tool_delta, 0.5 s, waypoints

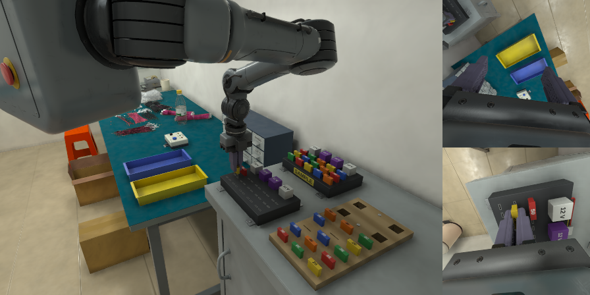R 35 472 823, 0 100 0, 90 0 44, 9. L -253 135 902, 0 100 0, -97 0 24, 94. Base. Camera 550, -1 44 90, 100 3 0

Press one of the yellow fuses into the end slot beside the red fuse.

R500500510500500500491 L500500500500500500500 B500500500
